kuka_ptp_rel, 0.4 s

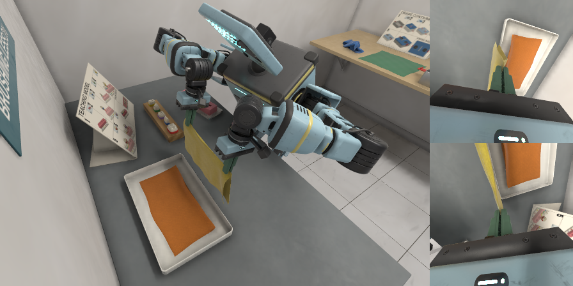R joints 151 16 -93 98 105 -92 2, 483 -27 210, 21 -4 -98, 96 -18 22, 2. L joints 148 47 -92 103 -78 93 -44, 528 231 212, 21 -4 -98, 96 -17 21, 3. Torso joints 323. Base. Camera 867 520 751, -50 -52 -70, -75 66 4

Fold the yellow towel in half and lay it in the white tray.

R: PTP_REL {A1 -2.64, A2 -5.51, A3 -2.97, A4 -14.46, A5 -9.49, A6 2.10, A7 -9.28}
R: GRIP(4.6)
L: PTP_REL {A1 -3.09, A2 -4.55, A3 -1.34, A4 -13.57, A5 -6.73, A6 -7.56, A7 -9.23}
L: GRIP(4.6)
